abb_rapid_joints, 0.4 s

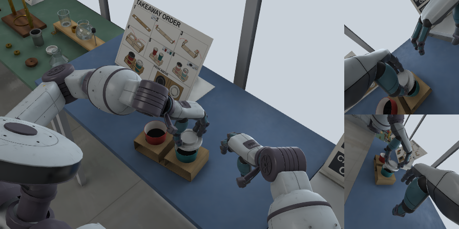R joints 116 77 -69 123 105 -54 -15, 633 -243 148, 9 15 -98, 52 83 18, 94, tips 21 1 153, 30 115 154, 6 115 155. L joints 113 26 -64 124 52 -101 67, 644 -70 147, 3 -2 -100, -96 29 -3, 53, tips 21 -18 153, 30 -91 154, 6 -93 155. Torso joints 270. Base. Camera 9 -501 1067, 54 42 -73, 62 -79 0
T_ROB_R: MoveAbsJ [115.9,76.9,-68.6,122.8,104.8,-54.5,-14.6], vmax, fine, tool0;
T_ROB_R: g_MoveTo 94.2;
T_ROB_R: Set_thumb [20.9,0.6,153.3];
T_ROB_R: Set_index [30.3,115.0,154.5];
T_ROB_R: Set_middle [5.8,115.5,154.8];
T_ROB_L: MoveAbsJ [113.0,26.1,-63.5,124.3,52.2,-101.2,66.6], vmax, fine, tool0;
T_ROB_L: g_MoveTo 53.2;
T_ROB_L: Set_thumb [21.0,-18.4,153.4];
T_ROB_L: Set_index [30.3,-91.1,154.4];
T_ROB_L: Set_middle [5.8,-93.0,154.8];
Set_torso [269.8];
Set_base [0.0,0.0,0.0];

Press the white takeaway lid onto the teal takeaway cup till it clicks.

T_ROB_R: Set_thumb [21.0,0.7,153.3];
T_ROB_R: Set_index [30.2,115.1,154.4];
T_ROB_R: Set_middle [5.8,115.7,154.8];
T_ROB_L: MoveAbsJ [111.3,26.8,-64.5,125.9,50.5,-100.8,67.4], vmax, fine, tool0;
T_ROB_L: g_MoveTo 38.2;
T_ROB_L: Set_thumb [21.6,-25.9,153.2];
T_ROB_L: Set_index [30.1,-86.6,153.7];
T_ROB_L: Set_middle [5.9,-89.9,154.2];
